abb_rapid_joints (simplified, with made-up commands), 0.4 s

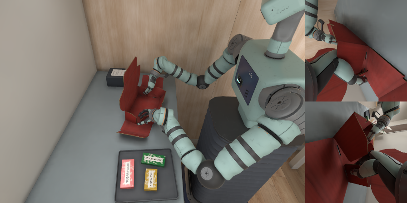R joints 24 13 11 98 81 -105 -59, 521 -231 33, 53 -3 -85, 6 100 0, 0, tips 13 35 104, 16 45 105, 4 43 105. L joints 44 29 -53 98 41 -49 -31, 528 -2 33, 78 0 -63, 7 99 8, 43, tips 13 -8 104, 18 -63 106, 3 -64 105. Torso joints 290. Base. Camera 440 638 720, 3 -75 -66, -100 -6 2
T_ROB_R: MoveAbsJ [23.7,13.5,11.1,97.6,81.0,-104.8,-58.8], v10, fine, tool0;
T_ROB_R: g_MoveTo 0.0;
T_ROB_R: Set_thumb [12.7,34.6,104.2];
T_ROB_R: Set_index [15.9,44.7,105.0];
T_ROB_R: Set_middle [3.7,43.4,104.8];
T_ROB_L: MoveAbsJ [43.8,29.0,-52.8,97.5,41.0,-48.9,-30.8], v10, fine, tool0;
T_ROB_L: g_MoveTo 43.2;
T_ROB_L: Set_thumb [13.0,-7.7,104.1];
T_ROB_L: Set_index [17.8,-63.2,105.5];
T_ROB_L: Set_middle [3.1,-63.7,105.3];
Set_torso [290.0];
Set_base [0.0,0.0,0.0];

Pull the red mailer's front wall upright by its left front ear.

T_ROB_R: MoveAbsJ [23.8,13.3,11.2,96.2,80.6,-104.4,-59.7], v20, fine, tool0;
T_ROB_R: Set_thumb [18.6,57.7,93.6];
T_ROB_R: Set_index [16.6,26.8,96.1];
T_ROB_R: Set_middle [4.0,37.4,102.0];
T_ROB_L: MoveAbsJ [43.5,29.4,-52.8,97.8,41.0,-48.4,-31.1], v10, fine, tool0;
T_ROB_L: g_MoveTo 41.8;
T_ROB_L: Set_thumb [13.3,-10.2,104.0];
T_ROB_L: Set_index [17.9,-64.0,105.5];
T_ROB_L: Set_middle [3.1,-64.2,105.3];
